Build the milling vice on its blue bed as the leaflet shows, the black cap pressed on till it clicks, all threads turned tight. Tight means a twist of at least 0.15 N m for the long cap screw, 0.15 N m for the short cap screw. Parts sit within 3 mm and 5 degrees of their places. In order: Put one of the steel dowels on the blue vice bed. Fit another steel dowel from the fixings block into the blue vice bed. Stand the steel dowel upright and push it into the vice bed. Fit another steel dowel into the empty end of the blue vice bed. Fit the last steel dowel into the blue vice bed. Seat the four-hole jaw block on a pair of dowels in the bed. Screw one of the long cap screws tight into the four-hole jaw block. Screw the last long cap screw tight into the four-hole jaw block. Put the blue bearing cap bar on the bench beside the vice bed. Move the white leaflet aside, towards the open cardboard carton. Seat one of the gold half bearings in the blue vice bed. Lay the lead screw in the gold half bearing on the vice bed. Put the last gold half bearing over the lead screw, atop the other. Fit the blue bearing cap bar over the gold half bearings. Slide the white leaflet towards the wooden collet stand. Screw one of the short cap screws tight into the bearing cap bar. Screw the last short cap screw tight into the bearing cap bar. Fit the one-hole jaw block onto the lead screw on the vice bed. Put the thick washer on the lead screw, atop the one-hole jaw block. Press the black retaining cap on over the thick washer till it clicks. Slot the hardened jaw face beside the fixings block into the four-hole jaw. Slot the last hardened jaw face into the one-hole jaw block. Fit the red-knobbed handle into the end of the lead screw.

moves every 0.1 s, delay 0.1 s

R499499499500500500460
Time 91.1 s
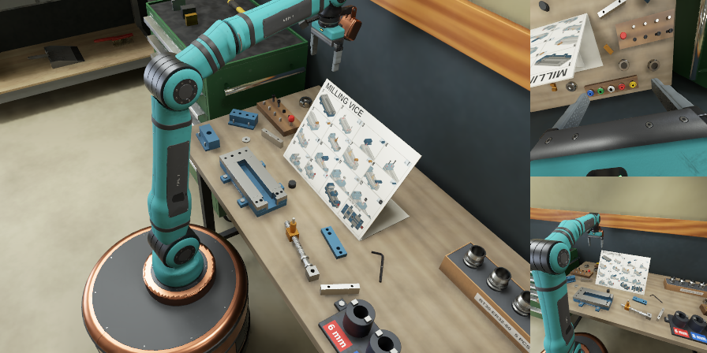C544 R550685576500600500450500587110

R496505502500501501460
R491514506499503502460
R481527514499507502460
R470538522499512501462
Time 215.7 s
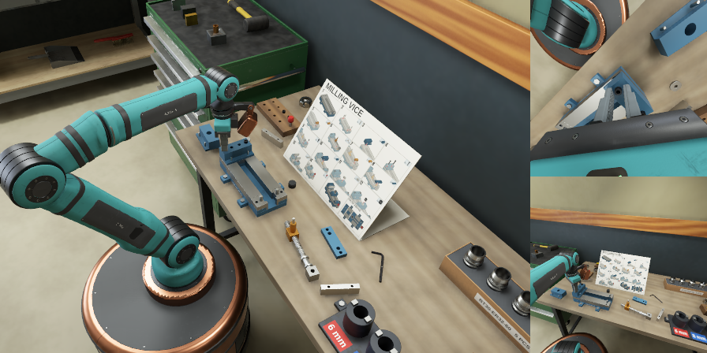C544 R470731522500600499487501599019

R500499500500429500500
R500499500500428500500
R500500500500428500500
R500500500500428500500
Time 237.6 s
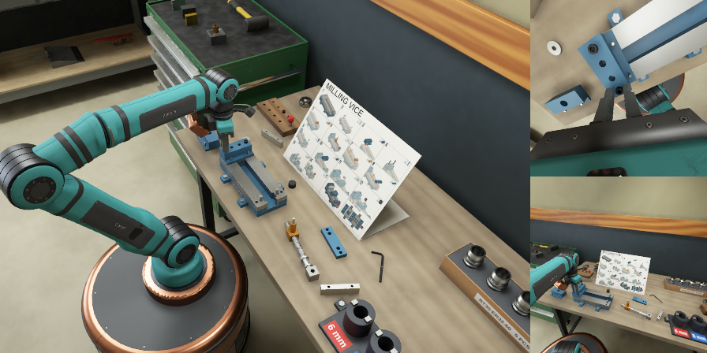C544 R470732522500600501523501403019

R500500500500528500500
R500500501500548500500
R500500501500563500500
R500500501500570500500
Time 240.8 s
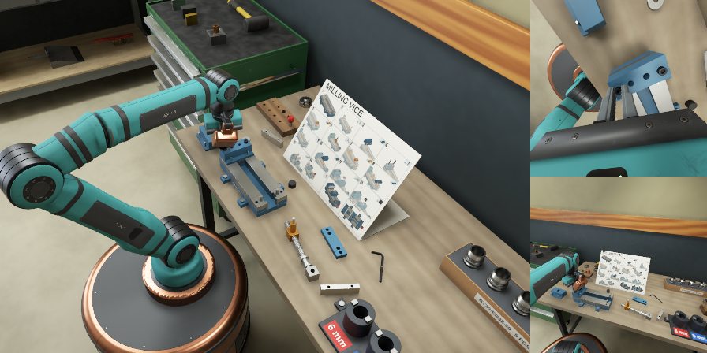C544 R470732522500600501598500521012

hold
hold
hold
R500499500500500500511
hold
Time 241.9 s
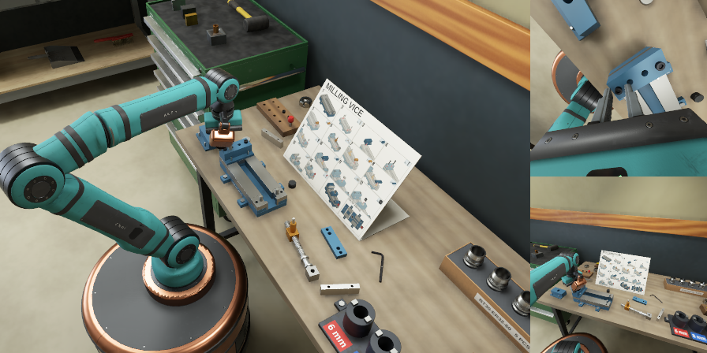C544 R470732522500600500599500515023

R517484484500499500500
R527486474500498500500
R535490467
R539493463500498499500
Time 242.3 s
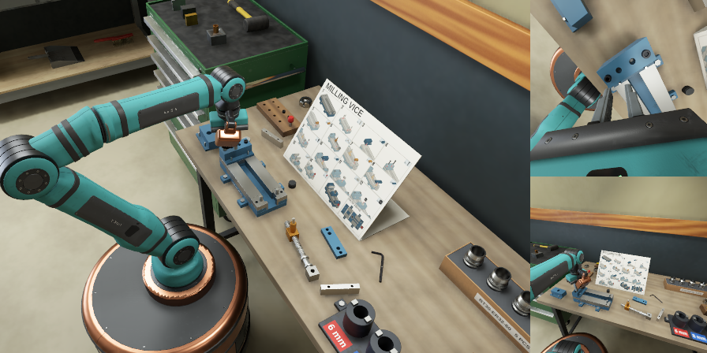C544 R476728516499600500599501516023

R541495461499497499500
R543497459499497499500
R545498457499497500500
R548499454499497499525
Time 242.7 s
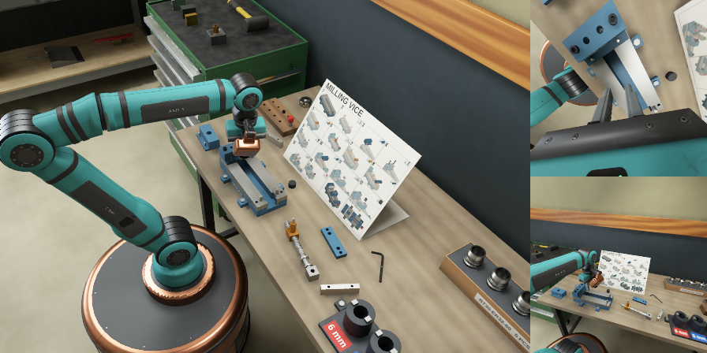C544 R490726503499600501598500519023

R552500450499496499500
R555501447499496499500
R557502445499496500500
R558503444499496499500
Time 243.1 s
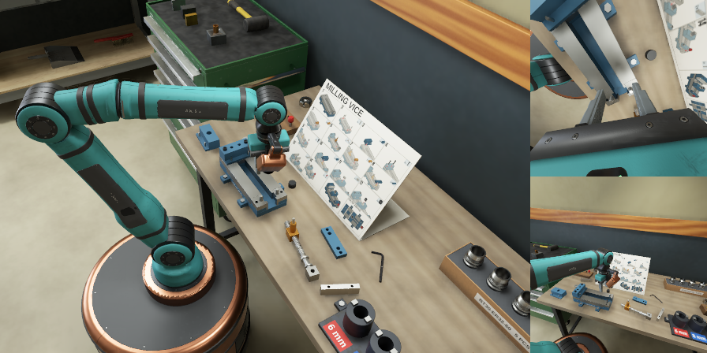C544 R506726487499600501597500523048

R558504444499496499500
R557506444499496499500
R557508444499496499500
R557511444499496500500
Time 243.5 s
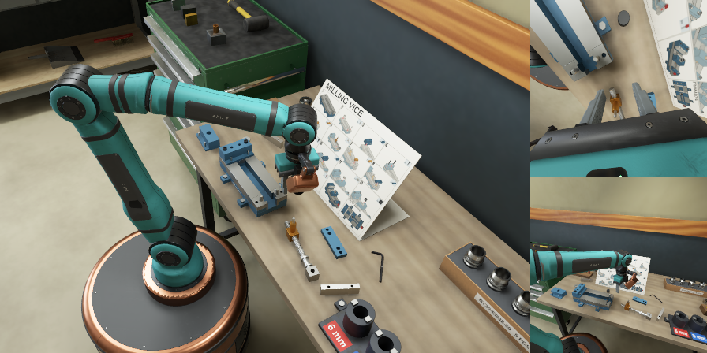C544 R525728469500600501596500528048

R556515445499496500500
R553522449499496499500
R546531455499497499500
R535536466499498499500
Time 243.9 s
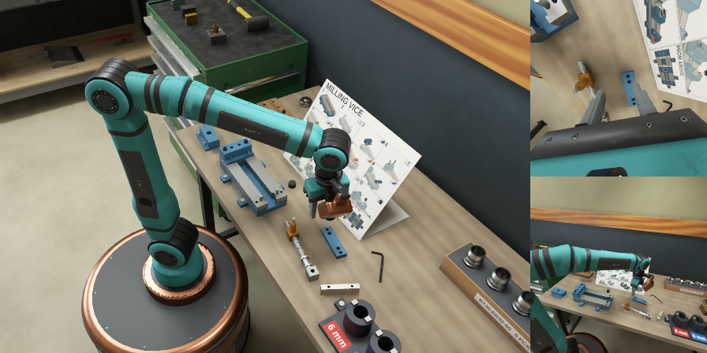C544 R544733451499600501595500532048

R521535479
R510527490
R503515497
R500506499
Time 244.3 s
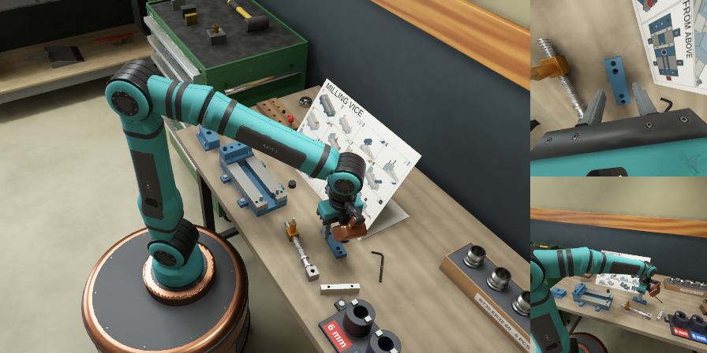C544 R551744444500600500594500533048

hold
hold
R499499500500499500500
hold
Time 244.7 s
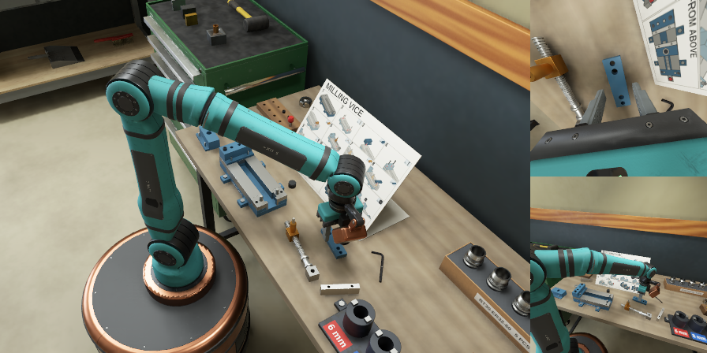C544 R551745444500600500594500533048

hold
R499506501
R499512501
R499518500
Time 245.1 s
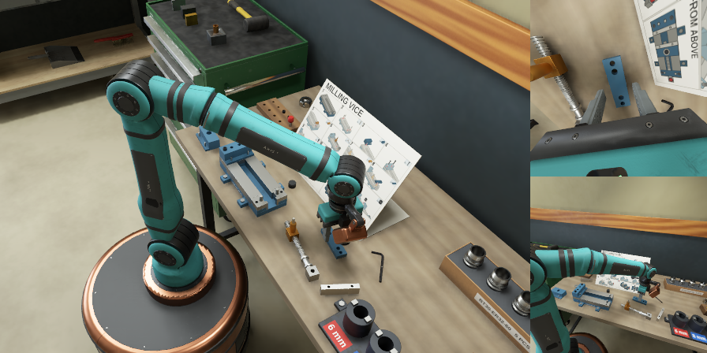C544 R551746444500600500594500534048

R499519500
R499515500
R498510500
hold
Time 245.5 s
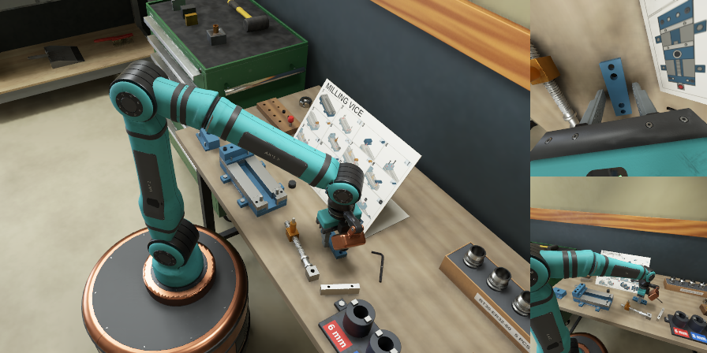C544 R551752444500600500594500534048

hold
hold
R499499501500500500460
R499499501500500500460
R499498501500500500460
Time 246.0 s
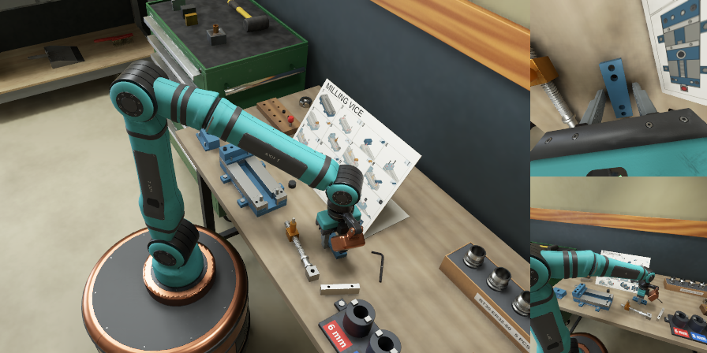C544 R551753444500600500594500534047

R499498500500500500490
R499498500500500500490
R499498500500500499490
hold
hold
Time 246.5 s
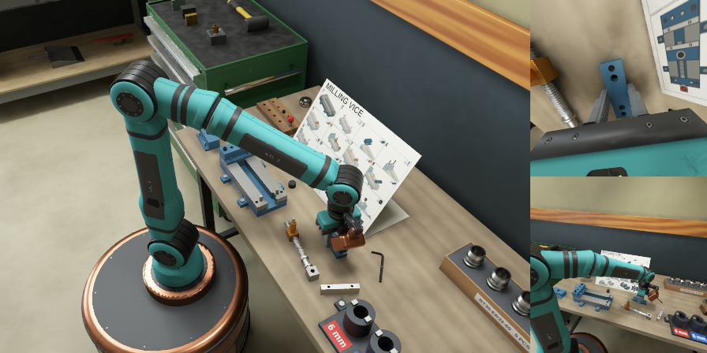C544 R551753444500600500594500534032

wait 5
R498497500
hold
hold
R498487501
R497476504
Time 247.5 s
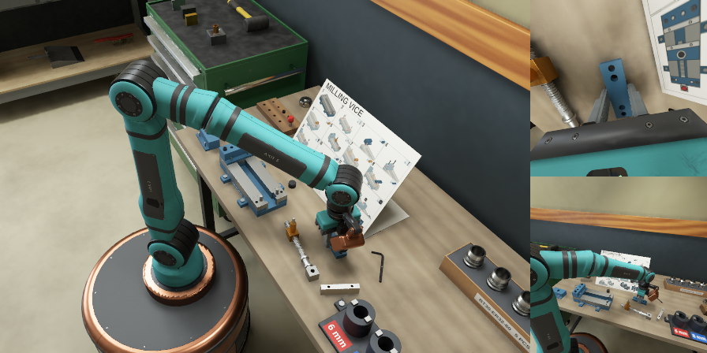C544 R551753444500600500594500534032

R492464515500499500500
R485459529500498500500
R476462547500497500500
R469469560500496500500
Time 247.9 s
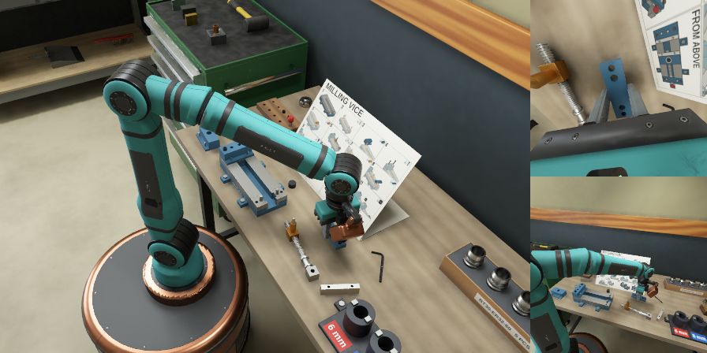C544 R548743450500600500594500535032

R464479568501495500500
R462486572501495500500
R461492574501495500500
R462495575501495500500
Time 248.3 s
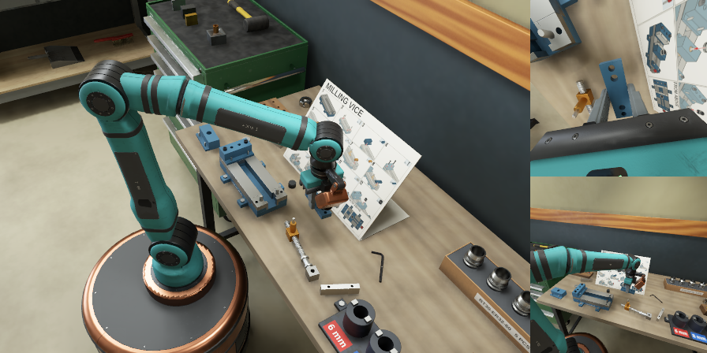C544 R539736469500600500592500539032

R462498574501495500500
R462500574501496501500
R461503574501496501500
R462508573501496501500
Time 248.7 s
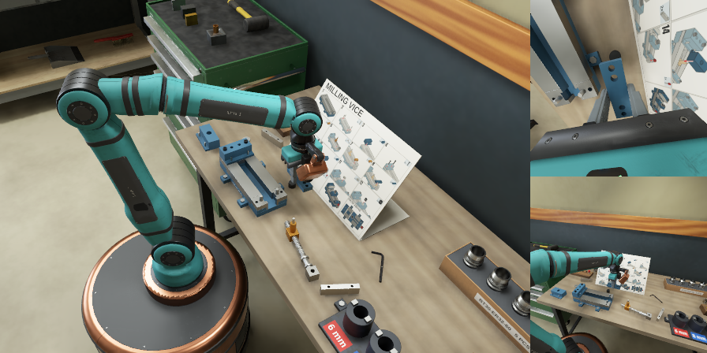C544 R527736493501600499590500544032

R465516566501496500500
R470524557501496500500
R479528539
R487527523
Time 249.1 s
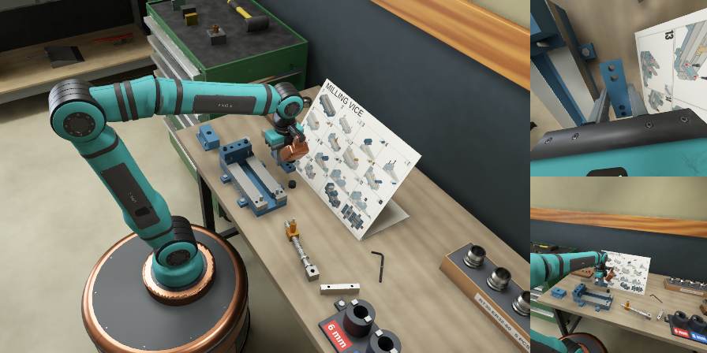C544 R516740516500600499588500548032

R494519509
hold
hold
R499499500500499500500
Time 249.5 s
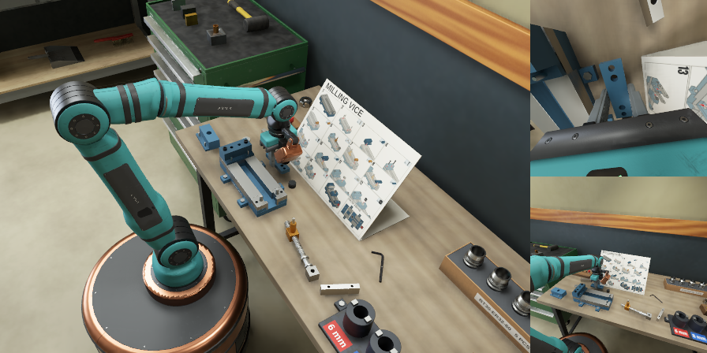C544 R513748522500600500587500549032

hold
hold
hold
hold
hold
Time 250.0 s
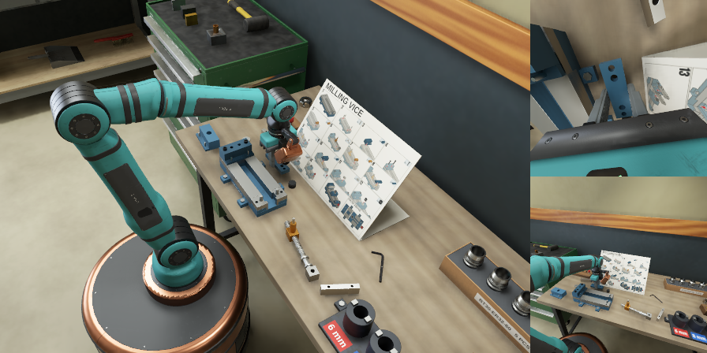C544 R513748522500600500587500550032

R500499499
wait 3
R499504500
R499509500
R499511500
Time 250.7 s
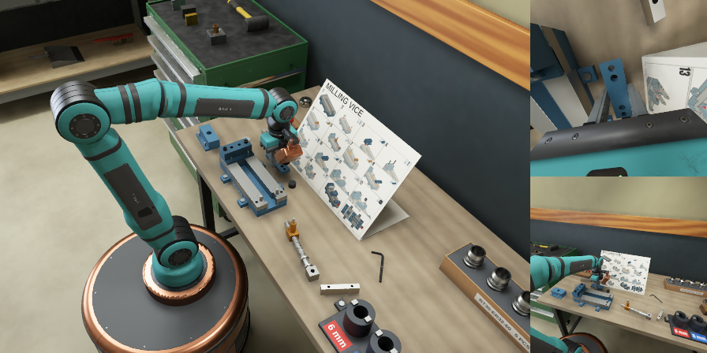C544 R513748522500600500587500550032

R499510500
R500506500
R500504500
hold
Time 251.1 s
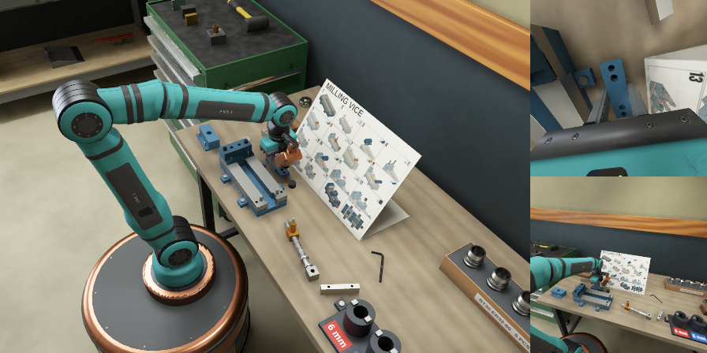C544 R513753522500600500587500550032

hold
R499498499
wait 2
R499499499500500501512
hold
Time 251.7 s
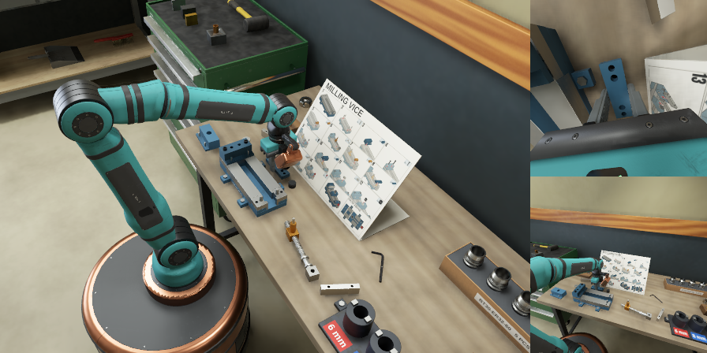C544 R513753522500600500587500550032

R499499500
hold
hold
hold
R499488499
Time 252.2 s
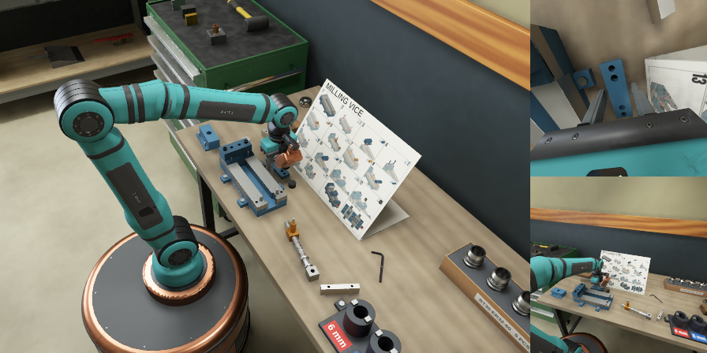C544 R513753522499600500587501550044

R500474499
R502455500
R505440500
R510429500
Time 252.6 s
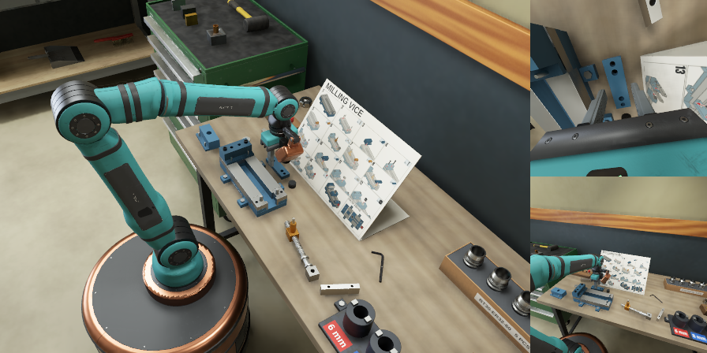C544 R513744522499600500587501550044

R515424499
R522422500
R528423500500500500490
R535425500
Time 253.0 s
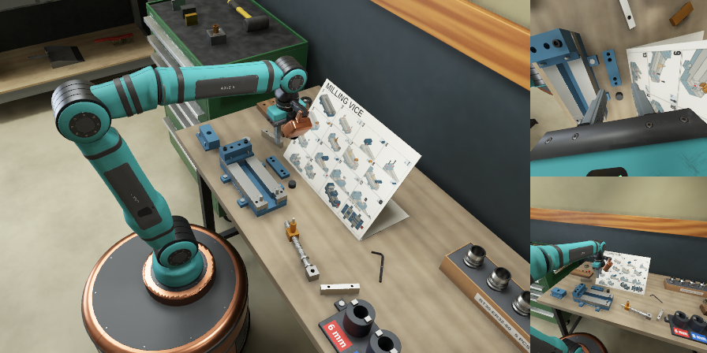C544 R519719522499600500587500550044

R540428499499500500500
R546432498495498501500
R552436498493496502500
R559443500497492501500
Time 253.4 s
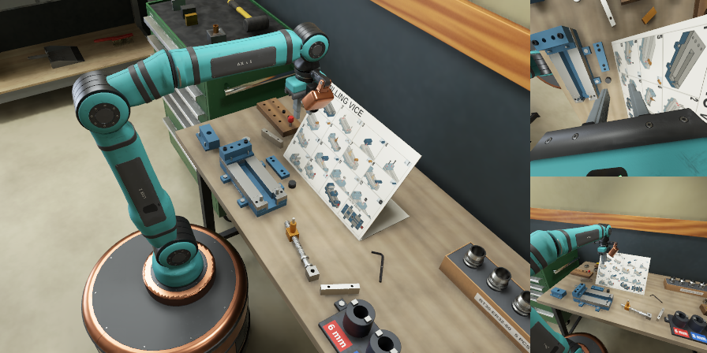C544 R532696521499600498586502551034

R565449503503488499500
R570460504506485498500
R572470504501485499500
R562485499481490501500
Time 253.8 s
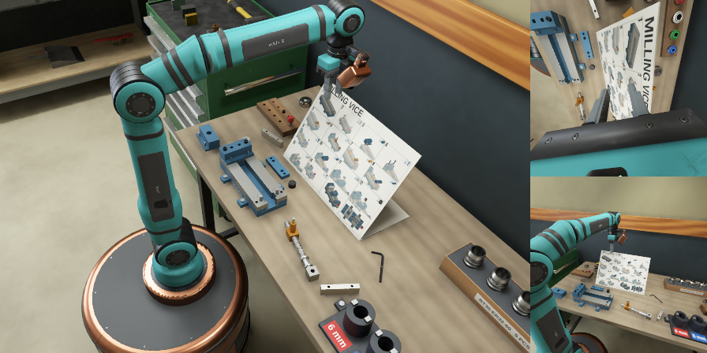C544 R557678522500600499577501564034

R548495494460497503500
R535504491446502502500
R528509491444505500500
R520514491455504499500
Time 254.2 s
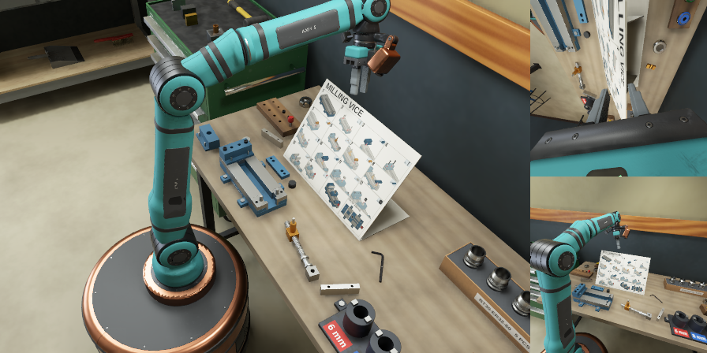C544 R570678520497591459575529559034

R513518492470502499500
R506515493484500500500
hold
hold
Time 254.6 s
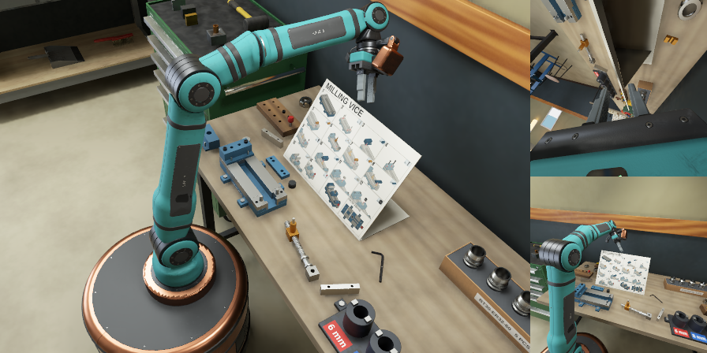C544 R575683517496572431577546544034

R500501500499500500500
hold
hold
R499504495
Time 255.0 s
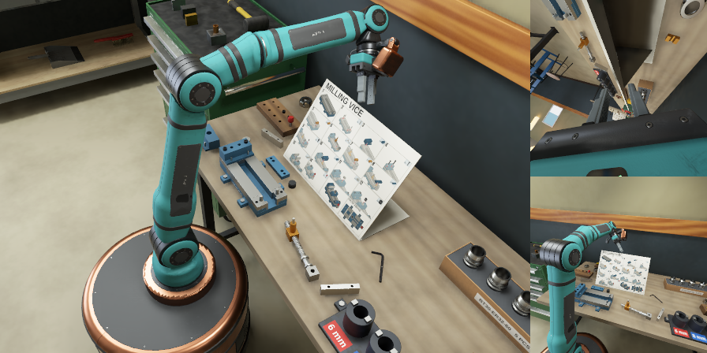C544 R575684517496571430577547543034

R498508490
R498512486
R498513485
R499514485
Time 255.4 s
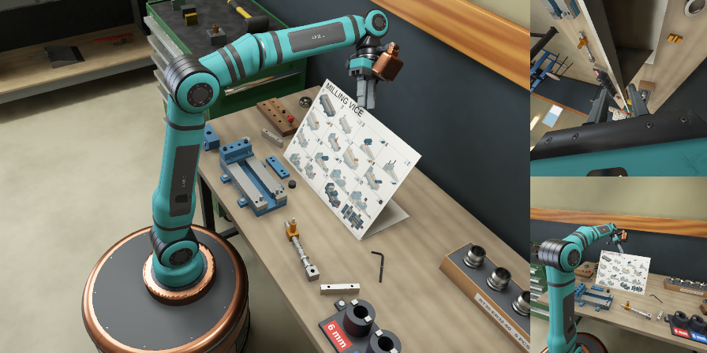C544 R575687514496571430577547543034

R499513486
R499509490
hold
hold
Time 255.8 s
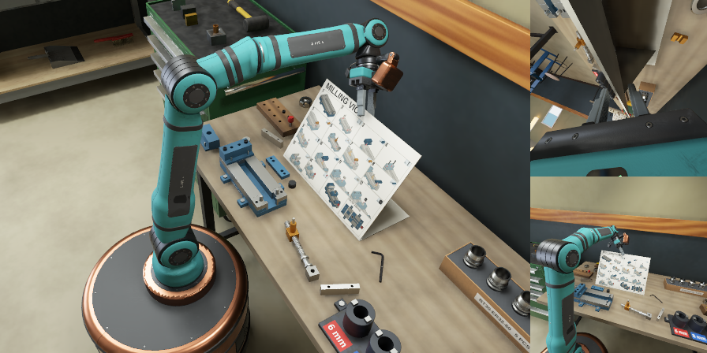C544 R575691510496571430577547543034

R499499500500500500466
hold
hold
hold
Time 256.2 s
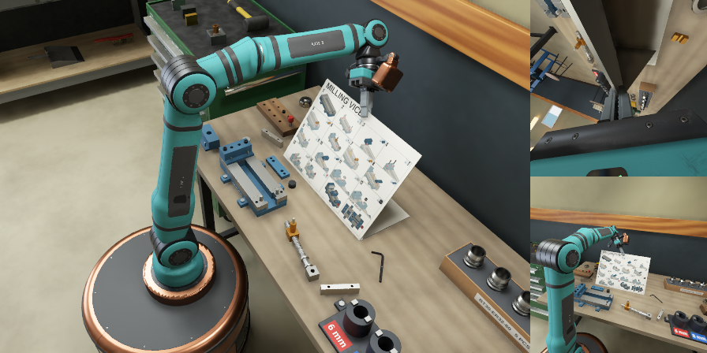C544 R574691510495571430577548543003

hold
R498499499
hold
hold
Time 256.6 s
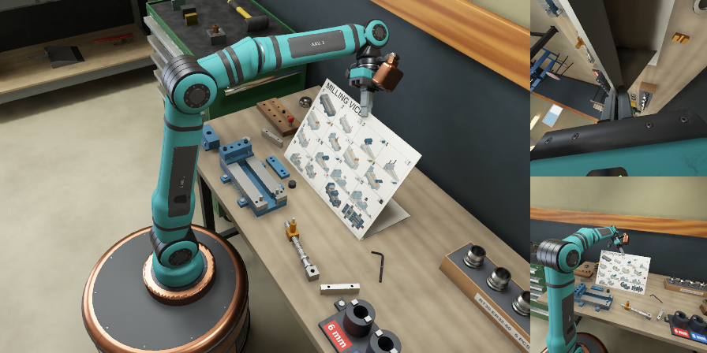C544 R574691510495571429576548543003

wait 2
R499497500
R499493500
R500487499
R500481498
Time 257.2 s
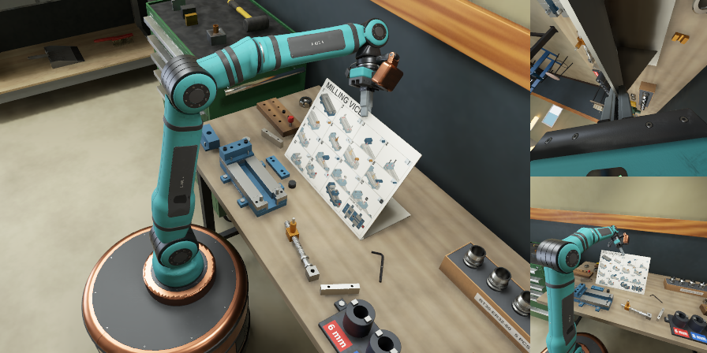C544 R574691510495571430577547543003

R502478495500499500500
R504477493499498500500
R506478489499496500500
R507481487499493500500
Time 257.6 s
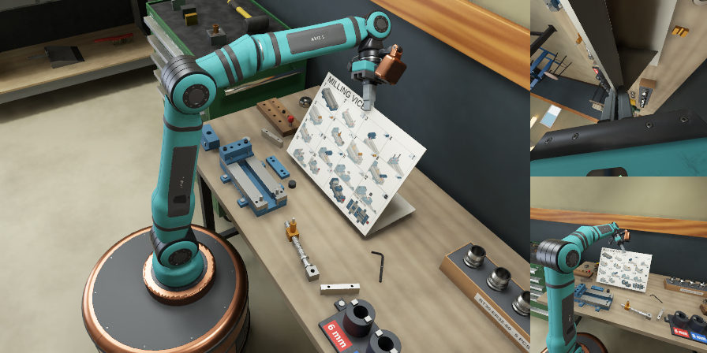C544 R576684508497571430576547544003

R508487485500490500500
R510492483500487500500
R511496481500485500500
R511498480500483500500
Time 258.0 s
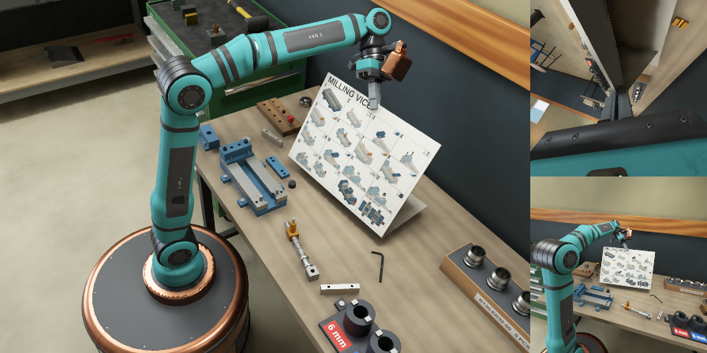C544 R579680503505571430571547553003

R510498479500481500500
R510497479500479501500
R510498478499478501500
R510498477499478501500
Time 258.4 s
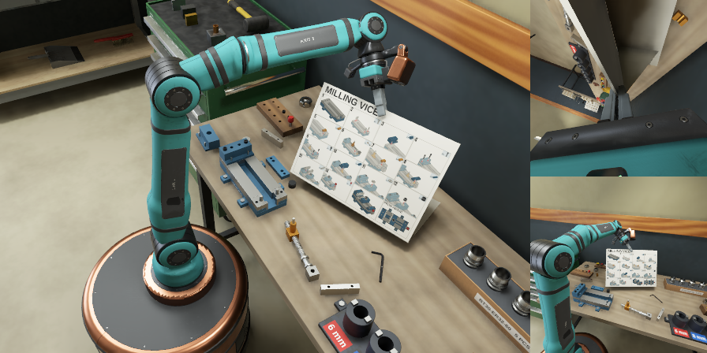C544 R583680496521571433557547568003

R510498477499478500500
R509498477500477500500
R508498478500477500500
R506498479500478500500
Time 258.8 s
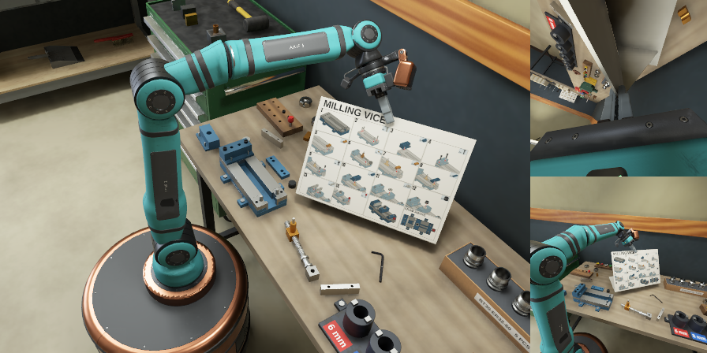C544 R587680489538571441537547580003

R505498481500480500500
R504499483499481501500
R503501485499482501500
R501504488499484500500
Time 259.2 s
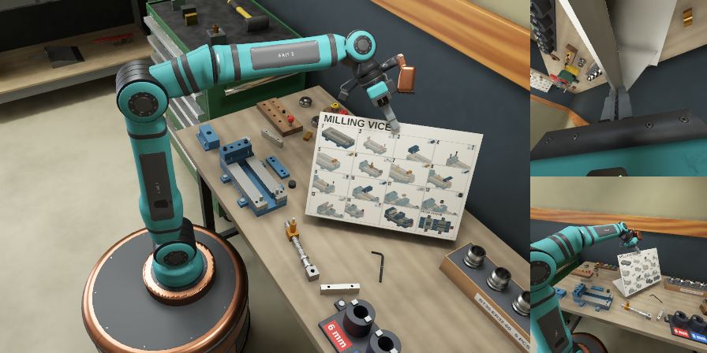C544 R589680482551571452517547587003

R500508491500487500500
R498512494500490500500
R498515497500493500500
R497517499499495500500
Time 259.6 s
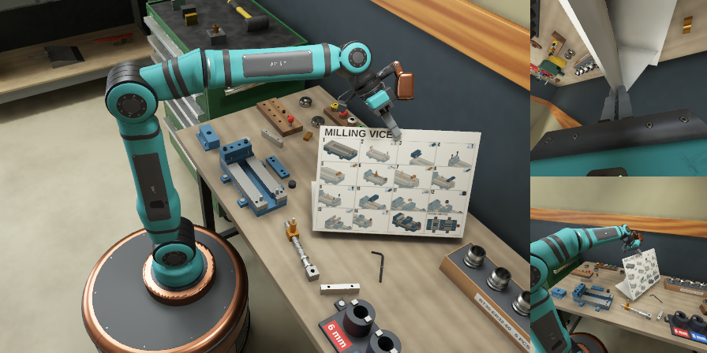C544 R589684479558571460504547588003

R497515500
R497514500
R498510500
R499507500
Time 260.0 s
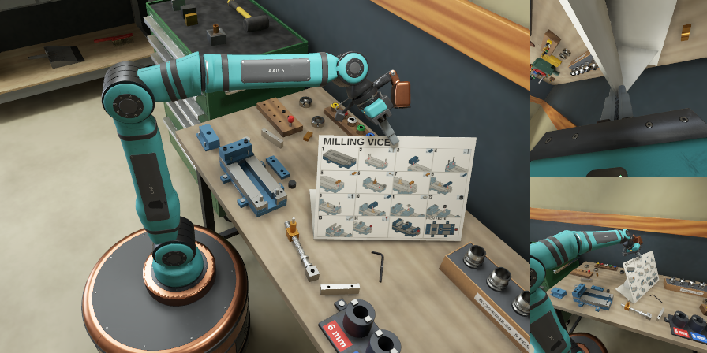C544 R589690479559571462501547588003

R498504500
hold
hold
hold
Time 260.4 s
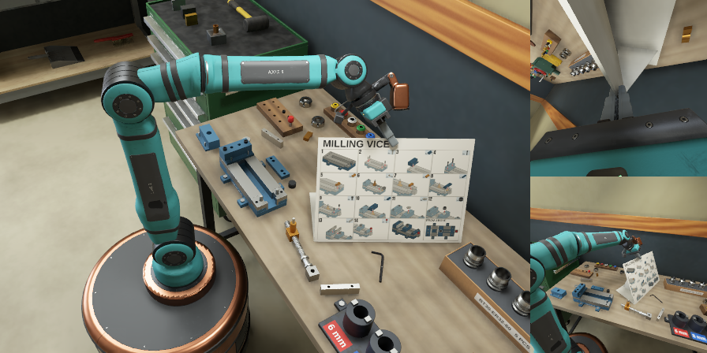C544 R589691479559570461501548588003

R500500499501500501531
R499498500
R493491503
R486483508
R481477511
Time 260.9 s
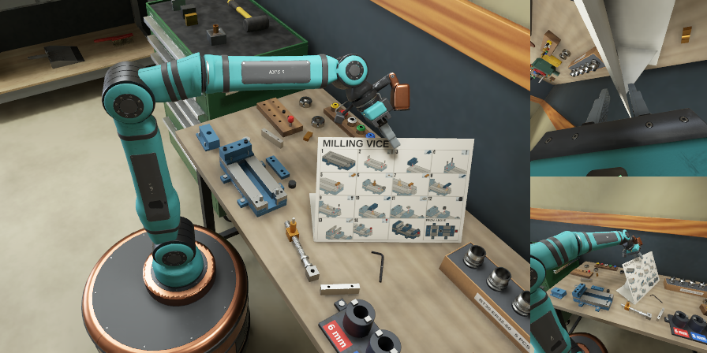C544 R589691479558571461500548588034

R481477512
R487484508
hold
R497496501
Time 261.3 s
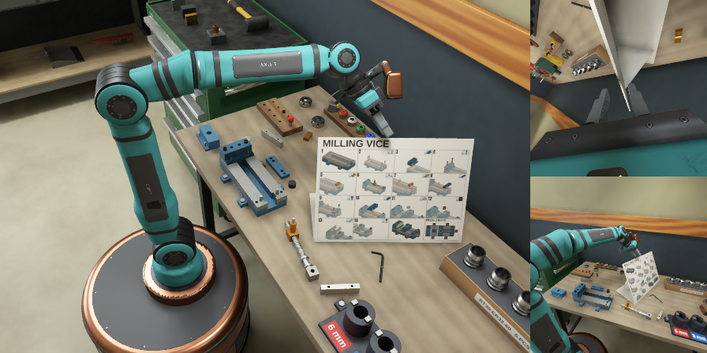C544 R583684483558571461500547588034

hold
hold
hold
R500500509500500500503
R502502519
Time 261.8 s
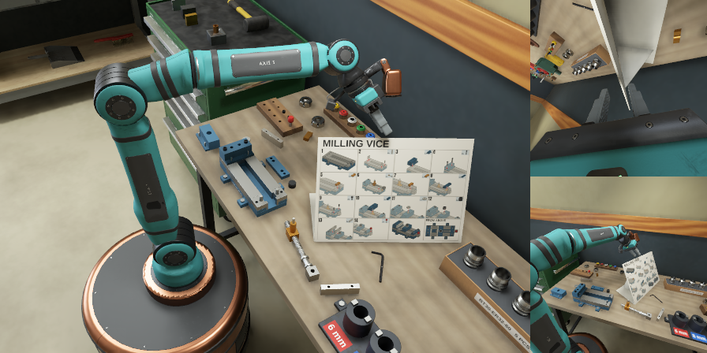C544 R583683483558571461500547588034

R505507532
R508513538
R514525534
R520537525500500501500
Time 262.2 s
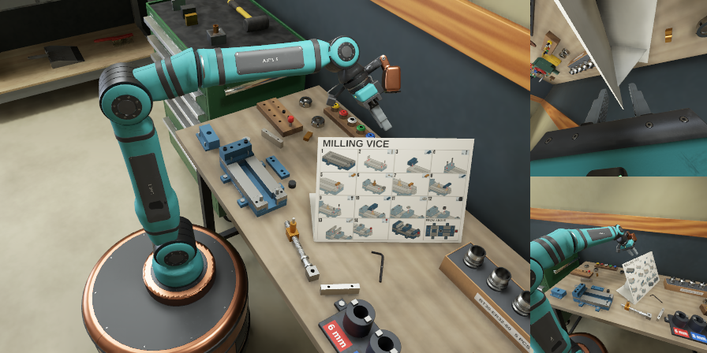C544 R585685492558571461500547588037

R525551515502499504500
R527561511505499510500
R525568509512497520500
R522573511518496530500
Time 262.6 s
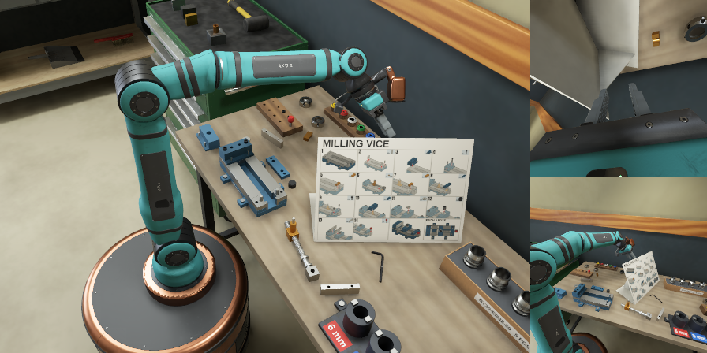C544 R592701498555574463498546589037

R519573512522495537500
R517572514523495539500
R515567514521495534500
R513560513518496527500
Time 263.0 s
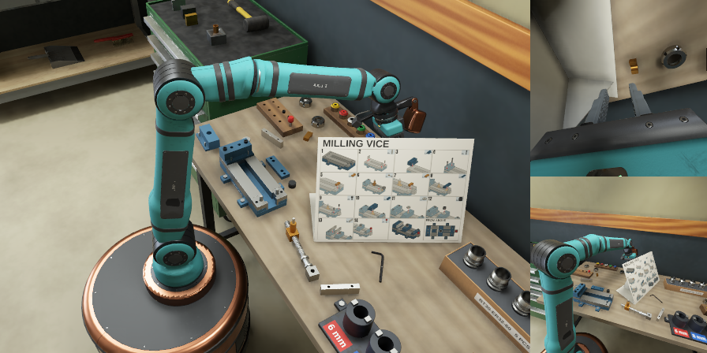C544 R600725502524595483481522596037

R510546510512498517500
R507534506
R504519503
hold
